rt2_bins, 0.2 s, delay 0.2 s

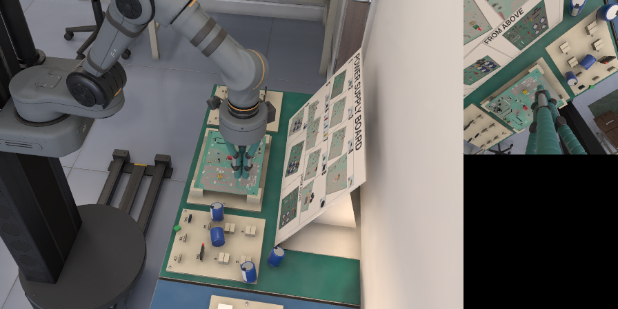R 561 -92 885, 0 0 -100, 11 -99 0, 5. Base. Camera 655 -861 1775, -10 67 -73, 99 15 0

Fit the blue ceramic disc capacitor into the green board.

0 135 142 127 129 128 149 255 128 128 128
